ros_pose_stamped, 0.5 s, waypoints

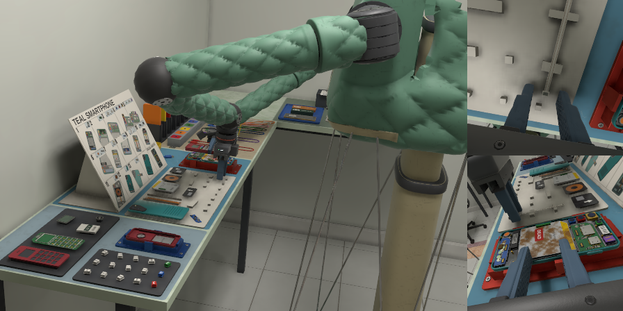R 567 -189 46, -1 95 -33, 100 1 0, 35. L 503 -27 22, 5 0 -100, 0 -100 0, 30. Base. Camera 93 1714 723, 20 -92 -33, -97 -23 7
right_pose: {position: {x: 0.5668, y: -0.1887, z: 0.0458}, orientation: {x: -0.573, y: -0.578, z: -0.407, w: 0.414}}
right_gripper: {position: 0.0350}
left_pose: {position: {x: 0.5030, y: -0.0270, z: 0.0224}, orientation: {x: 1.000, y: 0.002, z: 0.027, w: 0.000}}
left_gripper: {position: 0.0297}
base: {forward: 0.0000, left: 0.0000, turn_left: 0.000}

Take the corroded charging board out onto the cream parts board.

right_pose: {position: {x: 0.5666, y: -0.1904, z: 0.0406}, orientation: {x: -0.577, y: -0.581, z: -0.402, w: 0.409}}
left_pose: {position: {x: 0.5027, y: -0.0502, z: 0.0500}, orientation: {x: 0.999, y: 0.002, z: 0.048, w: 0.001}}
